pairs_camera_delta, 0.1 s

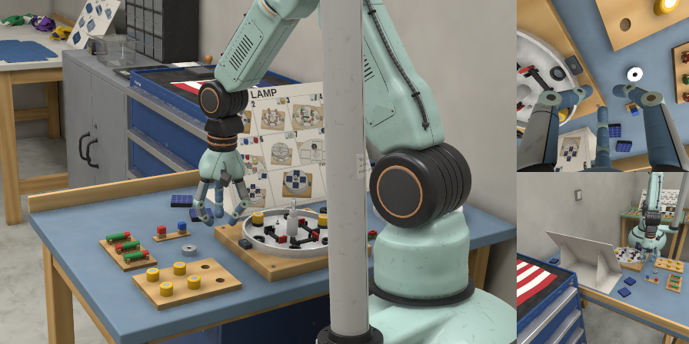R -78 92 1449, -4 94 34, -92 -17 35, 35, tips 0 -26 146, 22 13 146, -22 13 146. Base. Camera 655, 4 -94 -34

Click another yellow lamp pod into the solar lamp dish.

position x=-20 y=+12 z=-25 rotation rx=+0.3 ry=-8.6 rz=-2.9 grip=+1 thumb thumb_x=+0 thumb_y=+0 thumb_z=+0 index index_x=+1 index_y=+0 index_z=+0 middle middle_x=-1 middle_y=+0 middle_z=+0 | base forward=+0 left=+0 turn_left=+0.0
